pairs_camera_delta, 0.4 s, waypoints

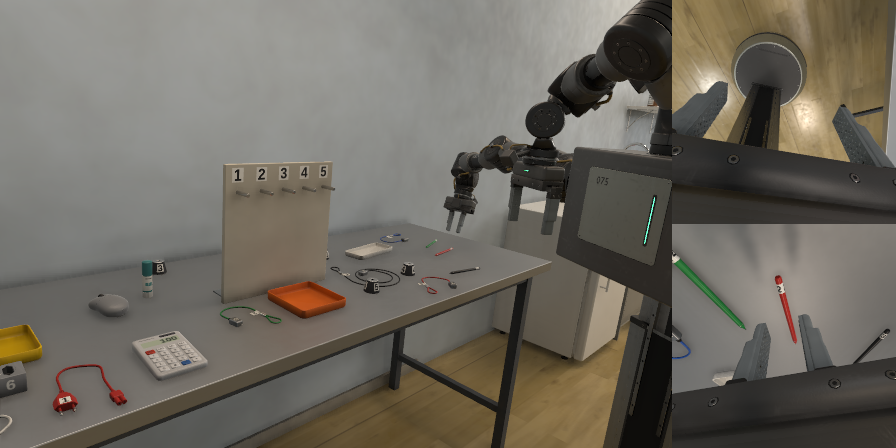R 460 19 1892, -27 96 -5, 78 19 -59, 31. L 405 -5 1014, -7 97 23, -21 -24 95, 110. Base. Camera 503, 7 -97 -23

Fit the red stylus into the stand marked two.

R: position x=-4 y=+5 z=-4 | base forward=+0 left=+0 turn_left=+0.0
